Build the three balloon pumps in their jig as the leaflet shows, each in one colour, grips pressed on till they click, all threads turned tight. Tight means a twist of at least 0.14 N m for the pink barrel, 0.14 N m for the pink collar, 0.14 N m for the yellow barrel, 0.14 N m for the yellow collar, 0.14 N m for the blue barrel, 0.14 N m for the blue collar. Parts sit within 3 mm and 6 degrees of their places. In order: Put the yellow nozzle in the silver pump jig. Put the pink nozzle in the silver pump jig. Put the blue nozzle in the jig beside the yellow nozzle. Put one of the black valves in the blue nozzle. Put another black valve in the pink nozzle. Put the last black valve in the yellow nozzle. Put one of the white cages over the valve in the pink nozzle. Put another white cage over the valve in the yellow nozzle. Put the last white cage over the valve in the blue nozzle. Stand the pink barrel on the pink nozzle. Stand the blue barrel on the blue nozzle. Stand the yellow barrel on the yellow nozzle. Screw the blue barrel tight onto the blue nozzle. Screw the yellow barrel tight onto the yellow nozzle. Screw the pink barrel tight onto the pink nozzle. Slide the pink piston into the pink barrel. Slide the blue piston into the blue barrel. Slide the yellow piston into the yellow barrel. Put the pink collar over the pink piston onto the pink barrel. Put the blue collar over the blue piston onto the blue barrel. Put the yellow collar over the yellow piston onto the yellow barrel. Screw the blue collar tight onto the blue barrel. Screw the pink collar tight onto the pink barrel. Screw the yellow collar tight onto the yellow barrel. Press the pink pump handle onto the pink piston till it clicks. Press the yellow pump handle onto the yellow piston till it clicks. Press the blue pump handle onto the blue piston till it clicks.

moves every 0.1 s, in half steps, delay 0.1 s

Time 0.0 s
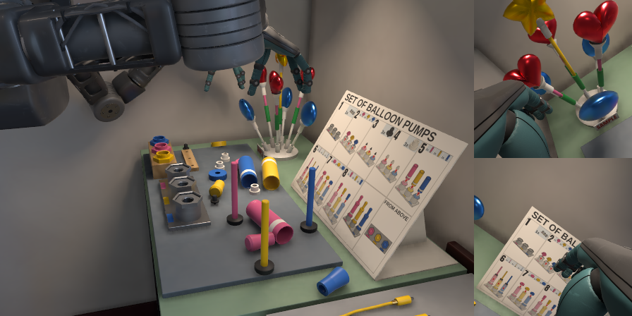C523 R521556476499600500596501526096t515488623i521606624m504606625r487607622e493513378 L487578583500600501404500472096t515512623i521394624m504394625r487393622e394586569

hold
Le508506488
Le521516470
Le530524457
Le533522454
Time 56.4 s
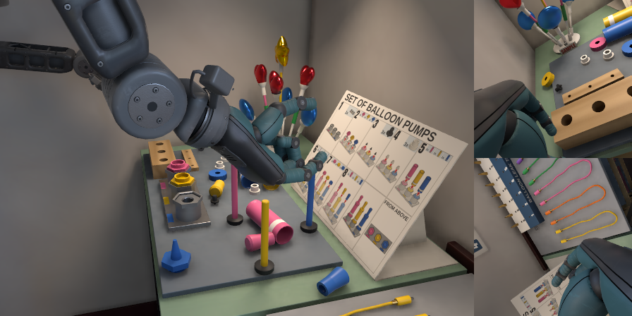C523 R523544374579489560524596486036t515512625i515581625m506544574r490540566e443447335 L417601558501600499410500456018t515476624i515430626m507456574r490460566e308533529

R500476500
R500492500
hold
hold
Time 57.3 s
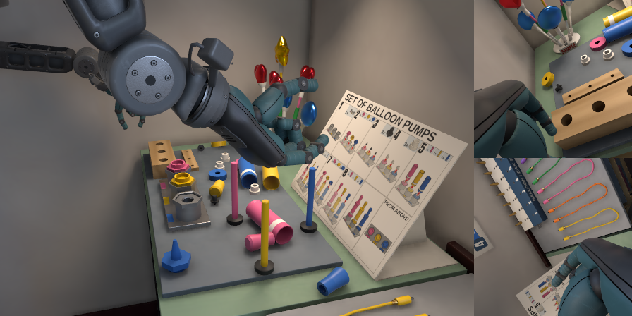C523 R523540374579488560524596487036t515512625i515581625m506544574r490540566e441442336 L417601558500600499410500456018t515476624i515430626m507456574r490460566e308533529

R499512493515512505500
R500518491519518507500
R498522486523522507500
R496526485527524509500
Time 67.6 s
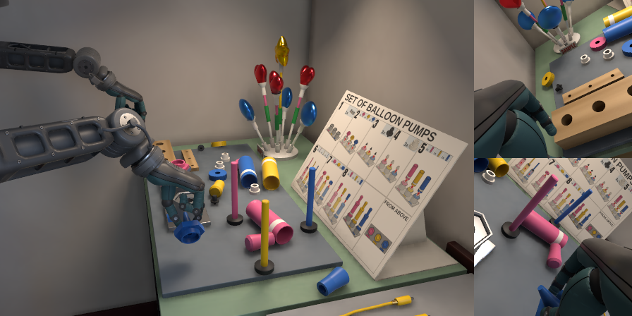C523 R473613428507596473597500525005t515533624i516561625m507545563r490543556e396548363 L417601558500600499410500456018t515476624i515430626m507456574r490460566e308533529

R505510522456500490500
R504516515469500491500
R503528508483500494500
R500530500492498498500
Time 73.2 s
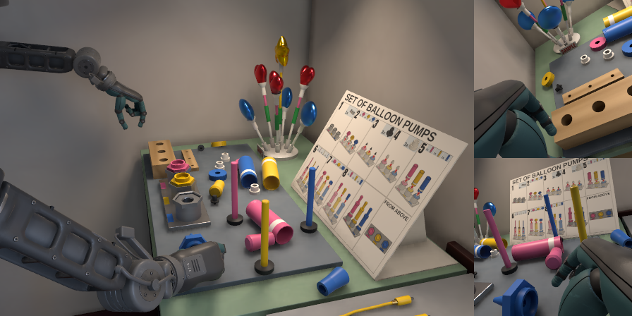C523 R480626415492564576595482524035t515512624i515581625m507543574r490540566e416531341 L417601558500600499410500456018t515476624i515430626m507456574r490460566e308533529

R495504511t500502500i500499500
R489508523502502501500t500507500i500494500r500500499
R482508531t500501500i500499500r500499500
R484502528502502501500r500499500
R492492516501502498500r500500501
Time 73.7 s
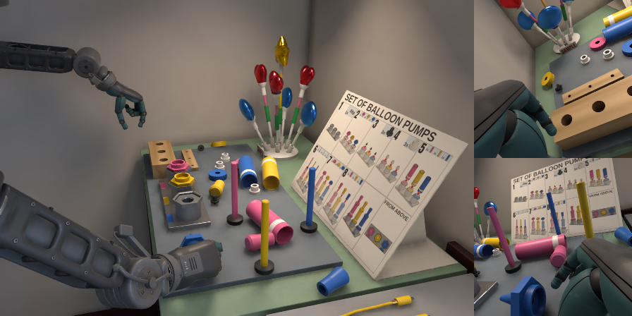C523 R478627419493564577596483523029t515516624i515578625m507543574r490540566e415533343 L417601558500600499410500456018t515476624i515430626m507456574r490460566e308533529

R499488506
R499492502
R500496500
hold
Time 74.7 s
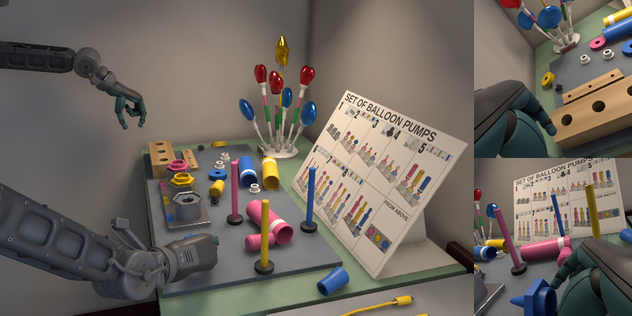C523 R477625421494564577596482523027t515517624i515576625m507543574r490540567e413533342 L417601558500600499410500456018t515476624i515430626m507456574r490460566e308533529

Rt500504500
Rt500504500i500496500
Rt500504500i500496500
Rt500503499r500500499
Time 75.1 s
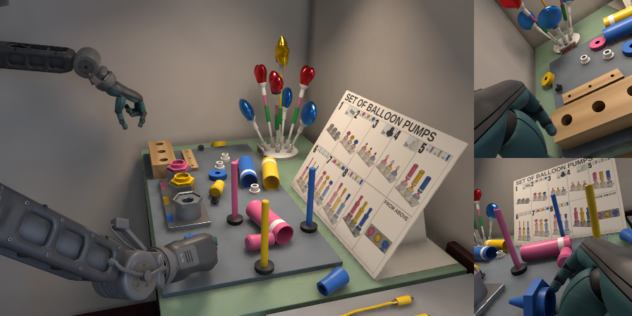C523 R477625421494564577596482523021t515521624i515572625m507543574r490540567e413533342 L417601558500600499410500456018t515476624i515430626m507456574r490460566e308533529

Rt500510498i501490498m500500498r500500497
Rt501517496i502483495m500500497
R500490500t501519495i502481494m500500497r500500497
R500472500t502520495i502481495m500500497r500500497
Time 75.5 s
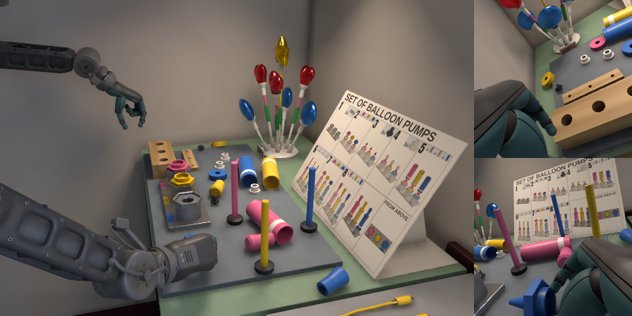C523 R477625421494564577596482523019t515522624i515569625m507543572r490540564e413533342 L417601558500600499410500456018t515476624i515430626m507456574r490460566e308533529

R500448500m500500497r500500497
R500426500497500501500m500500497r500500497
R497412510489500499500m500500497r500501497
R494406526476500495500
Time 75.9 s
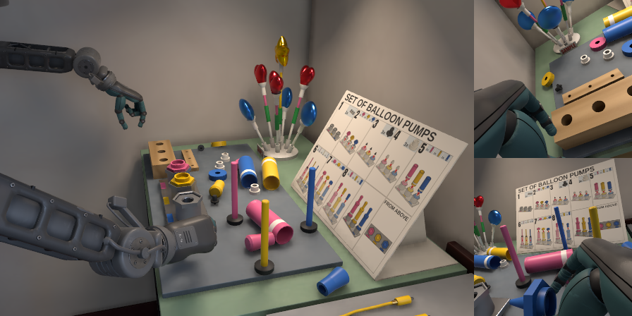C523 R477613421494565576596483523019t515523624i515570625m507543568r490540560e411527336 L417601558501600499410500456018t515476624i515430626m507456574r490460566e308533529

R489424546461500492500m500500497r500501497
R487456558450498489500e449528513
R486482565444498486500e458556542
R488492565441500485500t501520495m500501498r500501499
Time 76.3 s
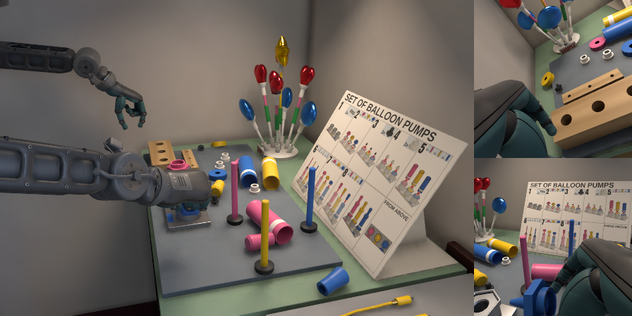C523 R475602430497584554595485529018t515523624i515570625m507543565r490541557e403525333 L417601558500600499410500456018t515476624i515430626m507456574r490460566e308533529

R488494565438500485500
R487496567438500485500
R488496570436500485500
R486498569436500485500e515566616
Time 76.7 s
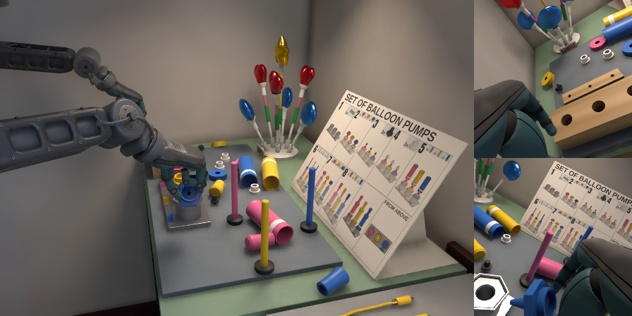C523 R472601443508599509593489536019t515523624i515570625m507544563r490542556e398543353 L417601558500600499410500456018t515476624i515430626m507456574r490460566e308533529

R486500571438500485500e521556621
R486500569439500484500e524544625
R486502566442500483500e523534622
R486502560443500484500
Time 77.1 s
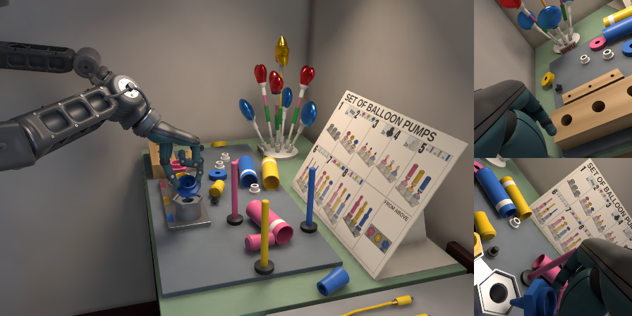C523 R470601454517595472592495540019t515523624i515570625m507544563r490542556e402551371 L417601558500600499410500456018t515476624i515430626m507456574r490460566e308533529

R488504552452498485500
R490508544460498487500
R493518532470500492500
R497528516484500497500
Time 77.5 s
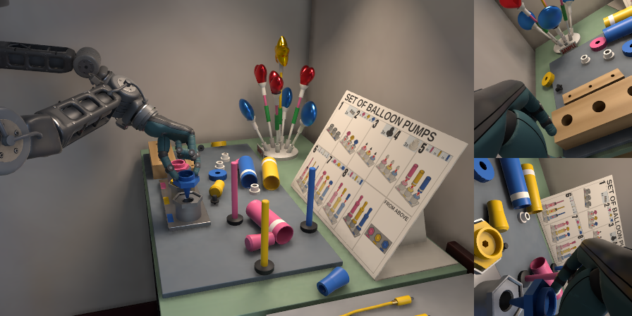C523 R468602464527577442591499541019t515523624i515570625m507544563r490542556e406554395 L417601558500600499410500456018t515476624i515430626m507456574r490460566e308533529

R499528506
R499518497
hold
R500500500
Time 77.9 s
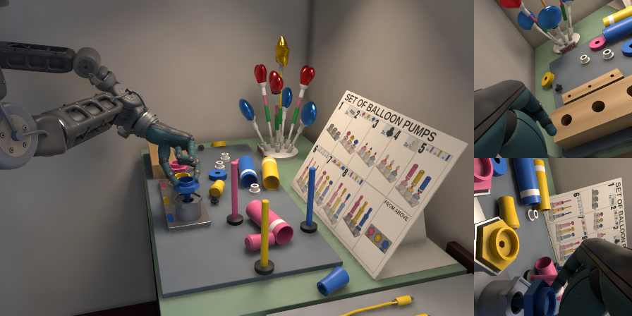C523 R468606464527576441591500542019t515523624i515570625m507544563r490542556e406554397 L417601558500600499410500456018t515476624i515430626m507456574r490460566e308533529

hold
R500502500
R501514498501498498500
R500526496502494496500
R498530495504494497500
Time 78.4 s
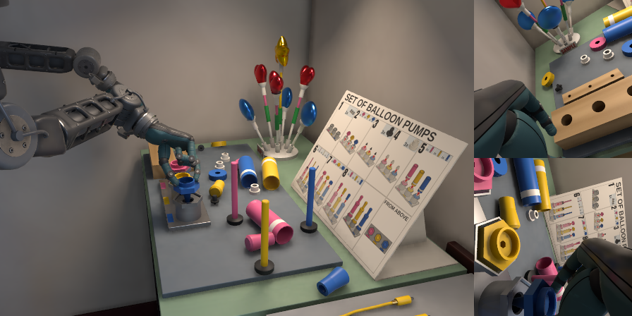C523 R468608464528576441591499542019t515523624i515570625m507544563r490542556e406554396 L417601558500600499410500456018t515476624i515430626m507456574r490460566e308533529

R497528496504496497500
R500522500
R500516500
R502508501
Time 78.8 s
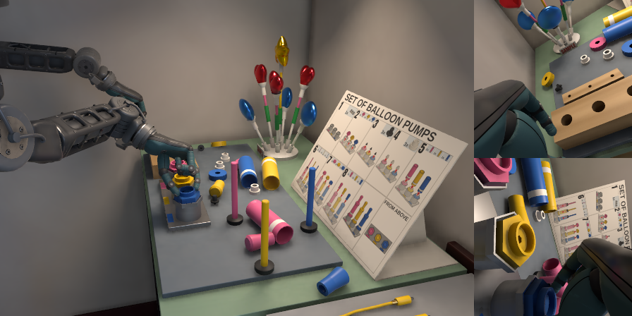C523 R468613464531576443589497545019t515523624i515570625m507544563r490542556e406554395 L417601558500600499410500456018t515476624i515430626m507456574r490460566e308533529

hold
Ri503480494m500501500r500501500
hold
hold
Rt501510498i501490498
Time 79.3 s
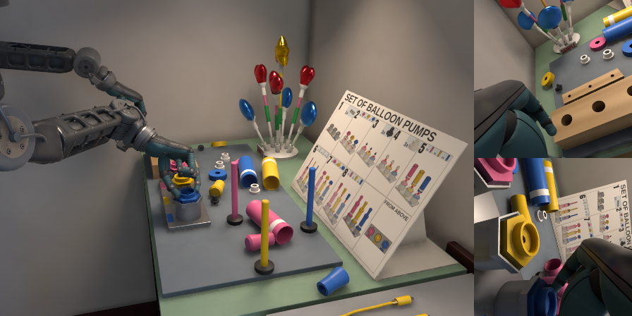C523 R468613464531576443589497545020t513523624i514571626m507545563r490543556e406554396 L417601558500600499410500456018t515476624i515430626m507456574r490460566e308533529

Rt500501500i500500501m500499500r500499500
Rt500498500i500502500
Rt500496500i500504500
Rt501492500i501508499m500499503r500499502
Rt502491500i501509500m500500506r500499505
Rt502492500i500505500m500500506r500498506
Ri500501500m499500506r500499506
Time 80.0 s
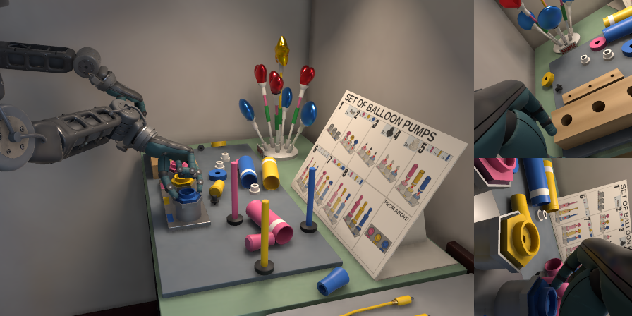C523 R468614464531576443589497545031t514515624i515579625m507544566r490541558e406554395 L417601558500600499410500456018t515476624i515430626m507456574r490460566e308533529

R497494505t500501500m499500505r500499505
R492482512m500500504
R488472521
R486468524m500500501
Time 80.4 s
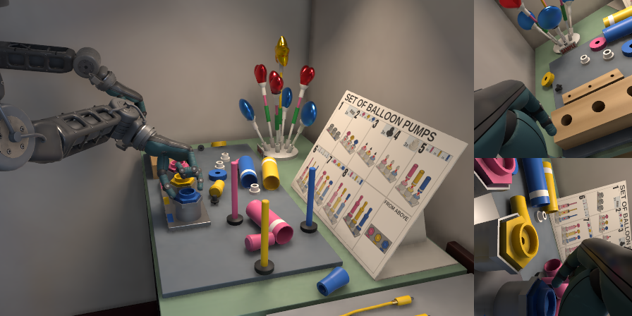C523 R467612465531576443589497545034t515513624i515580625m506544573r490540565e405554396 L417601558501600499410500456018t515476624i515430626m507456574r490460566e308533529

R490474520
R495486511
hold
hold
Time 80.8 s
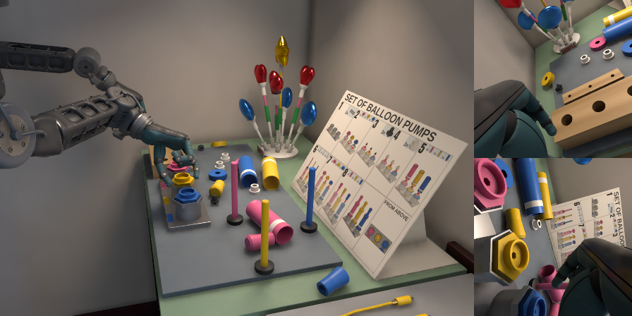C523 R465607468531577443589497545033t515514624i515580625m506544574r490540566e405554398 L417601558500600499410500456018t515476624i515430626m507456574r490460566e308533529

hold
R512502508510498507500t500506500i500494500e512498490
R526506515523494513500t500512500i500488500
R542508523536490522500t500504500i500495500
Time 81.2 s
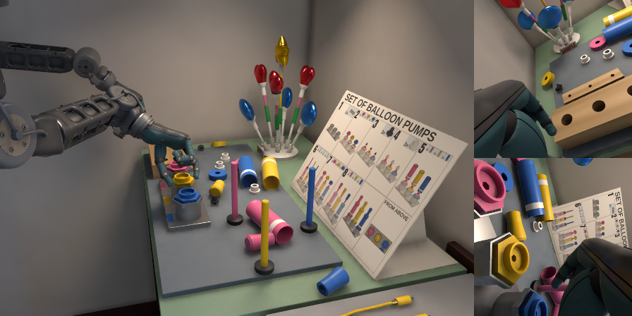C523 R466608470529580447589498545028t515517624i515576625m506544574r490540566e405554398 L417601558500600499410500456018t515476624i515430626m507456574r490460566e308533529

R549510526545486526500t501505499i501495499
R552510530550486531500t500502500i500496500
R553512528548486530500
R549510526542488527500t500502501
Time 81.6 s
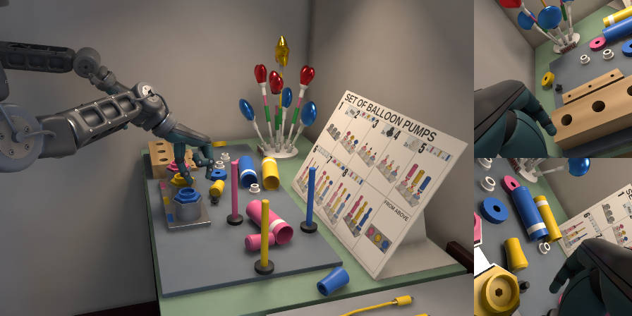C523 R476611476515596476585499552018t515523624i515569625m506544574r490540566e410554393 L417601558501600499410500456018t515476624i515430626m507456574r490460566e308533529

R540512522535490524500t500503500i500496500
R526522515525494517500t501511497i502489497m500500498r500501498
R514528509515496510500t500501500i500501500m500500501r500500501
R505522503i499504501m500500501r500500501
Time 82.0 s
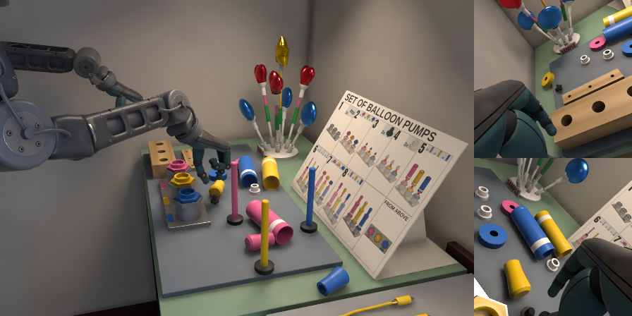C523 R482614481502600498582500557007t516530623i516561624m506544573r490540565e416552391 L417601558501600499410500456018t515476624i515430626m507456574r490460566e308533529

R502510501
hold
hold
hold
R499516502499500502500t500502500i500498500
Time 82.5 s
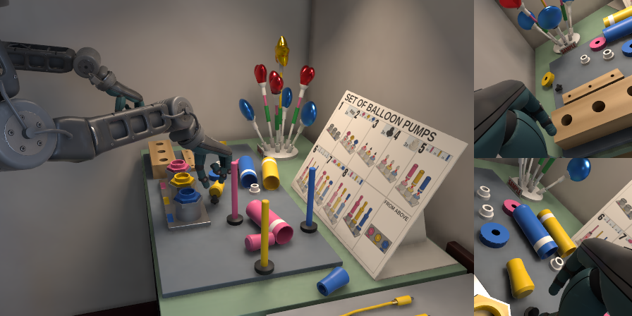C523 R483616481501600499582500557014t515526624i515567626m506544574r490540566e416552391 L417601558500600499410500456018t515476624i515430626m507456574r490460566e308533529

R500532504498500504500
R500540504
R499536502
R498530499
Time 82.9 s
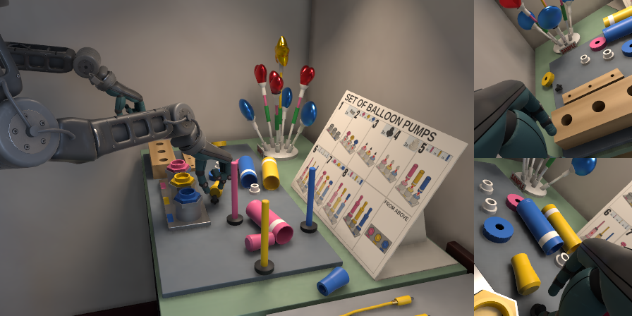C523 R483622482499600499582501557012t515528624i515566626m506544574r490540566e417552394 L417601558500600499410500456018t515476624i515430626m507456574r490460566e308533529

R498522499
hold
R500504500
hold
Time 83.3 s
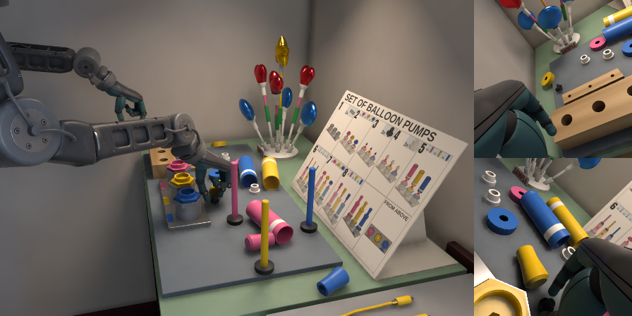C523 R482626482499600499582501557012t515528624i515566626m506544574r490540566e417552394 L417601558500600499410500456018t515476624i515430626m507456574r490460566e308533529

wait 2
Rt500505500i500494500
hold
Ri501493500
Rt500504500i501493500
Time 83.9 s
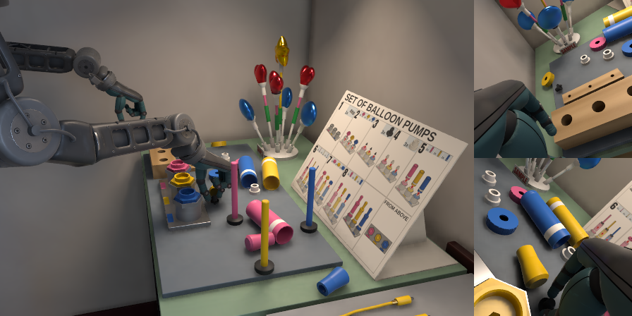C523 R482626482499600499582501557005t515532624i515561626m506544574r490540566e417552394 L417601558500600499410500456018t515476624i515430626m507456574r490460566e308533529

Rt500504500i501493500
Rt499500500i500496499
Rt500504498i501494497m500500499r500500499
Rt501509497i502490496m500500497r500500497
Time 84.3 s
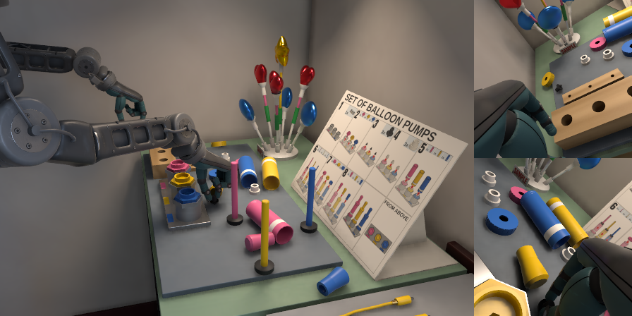C523 R482626482500600499582501557002t515533625i516557627m506544574r490540566e417552394 L417601558501600499410500456018t515476624i515430626m507456574r490460566e308533529

Rt502513496i502489496
Rm500500497r500500497
Rm500500497r500500497
Rm500500497
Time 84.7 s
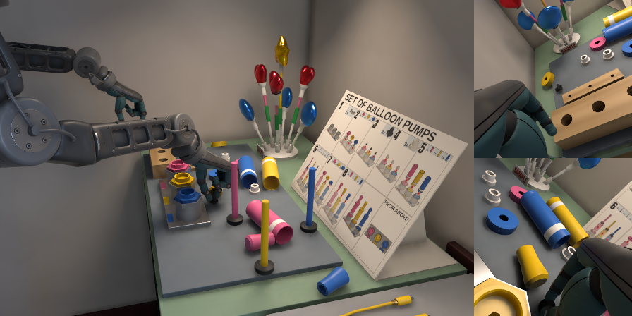C523 R482626482499600499582501557001t515534624i517555626m506544571r490540563e417552394 L417601558500600499410500456018t515476624i515430626m507456574r490460566e308533529

Rt502508498i501492497m500500497r500500497
Rt501505499i500495499m500500497
Rm500500497r500501498
R500496500m500500499r500502499
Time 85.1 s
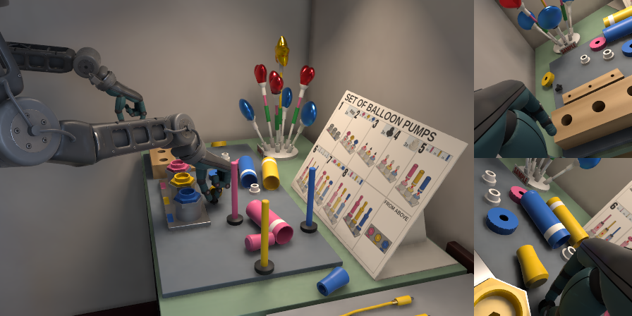C523 R482626482499600499582501557001t515534624i516556626m506544567r490540559e417552394 L417601558500600499410500456018t515476624i515430626m507456574r490460566e308533529

R500480500i501494498r500501500
R497460496e505498480
R484442479
R470432456
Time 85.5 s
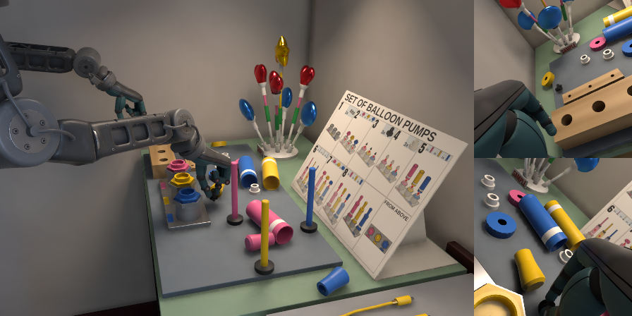C523 R482622482499600499582501557001t515534624i516556626m506544566r490542559e417552393 L417601558500600499410500456018t515476624i515430626m507456574r490460566e308533529

R455432438t502506498
R446434432t502507498i501493498
R449442435t502508498i501492497m500500499r500501499
R457458446t502509497i502491496m500501498r500501498
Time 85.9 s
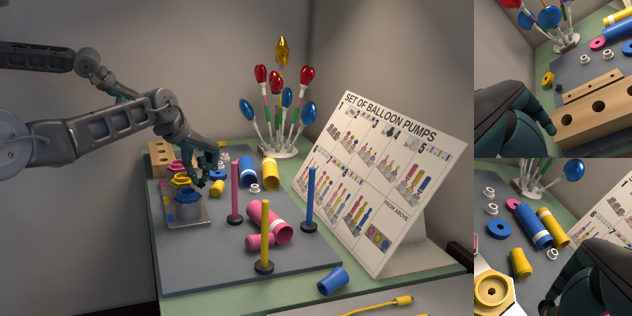C523 R473607469500600499582501557001t515534624i516556626m506544566r490542559e409551374 L417601558501600499410500456018t515476624i515430626m507456574r490460566e308533529

R475490465t502511497i502490496m500501497
R488518483t502512496i502489496r500501498
R497522496t501510497i501491497
Rt501506498i500494498
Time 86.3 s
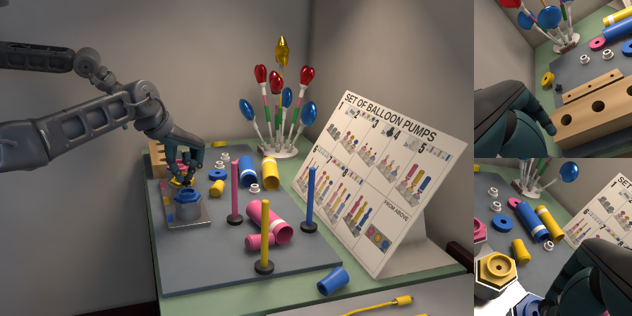C523 R468606463500600499582501557001t516535624i517556626m506545564r490543556e406550369 L417601558500600499410500456018t515476624i515430626m507456574r490460566e308533529

Rt501504499i500495498m500499501r500499501
Rm500499502r500499502
Rm500499502r500499503
R502502501501502503500i501495499m500500502
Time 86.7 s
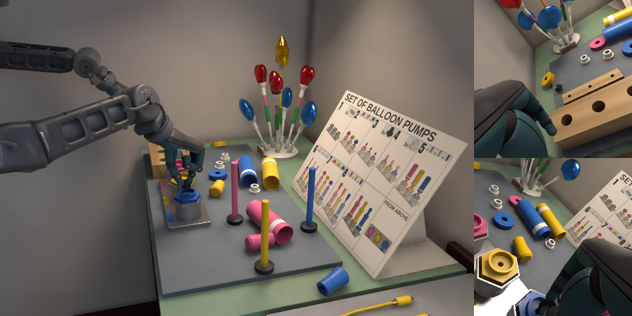C523 R468606463500600499582501557001t516534624i516556625m506544564r490542557e406550369 L417601558500600499410500456018t515476624i515430626m507456574r490460566e308533529

R503504504504502506500
R503508504505500507500
R504512502504500506500
R503516499503500504500
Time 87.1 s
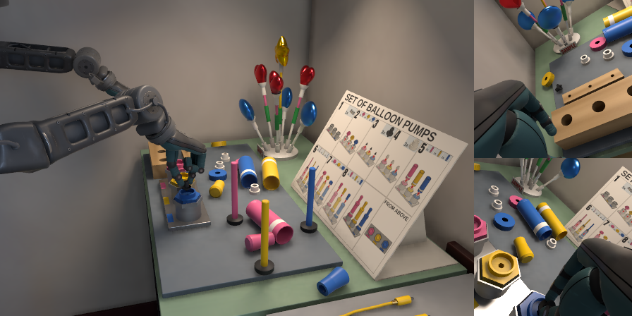C523 R468607464496600501582503557001t516534624i516556626m506544566r490542559e407550370 L417601558501600499410500456018t515476624i515430626m507456574r490460566e308533529

R502514501
R500510500
hold
hold
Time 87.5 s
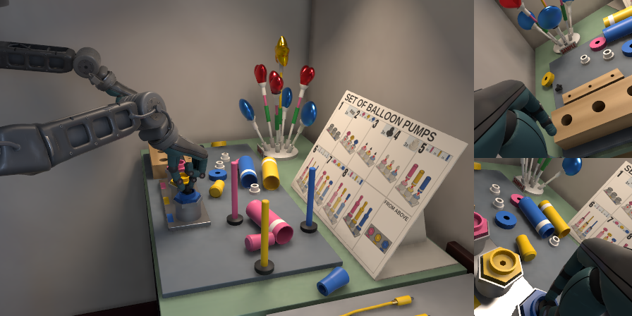C523 R469610464495600502582503557001t516534624i516556626m506544566r490542559e407550370 L417601558500600499410500456018t515476624i515430626m507456574r490460566e308533529

hold
Rt500503499i500497499 Lt500497499i500503499
Rt500499500i500499500 Lt501491498i501509498m500500498r500499498
Rt500498500i500502500 Lt500496499i500504499m499500500r500500499
Rt500496500i500504500 Lt501493499i501507499m500500498r500500498
Rt500496500i499505500 Lt499504501i499496501m500500501r500500501
